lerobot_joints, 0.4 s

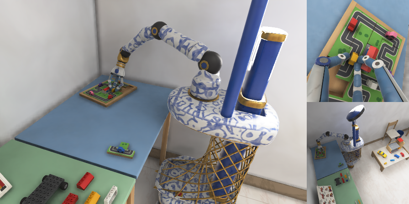R joints 25 69 4 62 32 58 -28, 640 -109 778, 13 49 -86, 97 -25 0, 15, tips 0 -31 146, 8 3 147, -7 3 146. Torso joints 535. Base. Camera 38 1006 1436, 23 -83 -51, -95 -31 7
{"j1.pos": 25.1, "j2.pos": 69.2, "j3.pos": 4.2, "j4.pos": 62.3, "j5.pos": 31.6, "j6.pos": 57.6, "j7.pos": -28.2, "grip.pos": 11, "thumb_x.pos": 0.0, "thumb_y.pos": -31.0, "thumb_z.pos": 145.8, "index_x.pos": 7.6, "index_y.pos": 2.9, "index_z.pos": 146.9, "middle_x.pos": -7.2, "middle_y.pos": 2.8, "middle_z.pos": 146.4, "t1.pos": 535.0, "forward.pos": 0.0, "left.pos": 0.0, "turn_left.pos": 0.0}

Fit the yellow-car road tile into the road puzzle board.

{"j1.pos": 25.1, "j2.pos": 69.2, "j3.pos": 4.2, "j4.pos": 62.3, "j5.pos": 31.6, "j6.pos": 57.6, "j7.pos": -28.3, "grip.pos": 24, "thumb_x.pos": 0.0, "thumb_y.pos": -44.1, "thumb_z.pos": 146.9, "index_x.pos": 12.5, "index_y.pos": 8.0, "index_z.pos": 145.9, "middle_x.pos": -13.2, "middle_y.pos": 8.1, "middle_z.pos": 146.5, "t1.pos": 535.0, "forward.pos": -0.1, "left.pos": 0.0, "turn_left.pos": 0.0}
